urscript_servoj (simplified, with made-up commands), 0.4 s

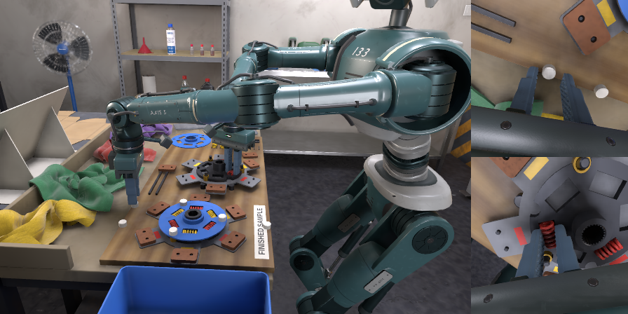R joints 89 11 -102 94 -92 78 23, 410 22 53, 0 0 -100, 87 -49 0, 15. L joints 86 11 -102 33 98 -79 32, 641 177 46, 1 1 -100, -17 99 0, 29. Torso joints 378. Base. Camera 366 847 455, 4 -91 -40, -100 -5 2
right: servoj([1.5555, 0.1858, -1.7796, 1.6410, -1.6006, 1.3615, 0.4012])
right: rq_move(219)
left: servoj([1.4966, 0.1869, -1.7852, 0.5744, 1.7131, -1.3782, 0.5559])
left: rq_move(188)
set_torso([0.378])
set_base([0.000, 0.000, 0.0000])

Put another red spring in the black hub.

right: rq_move(184)
set_base([0.000, 0.000, -0.0001])
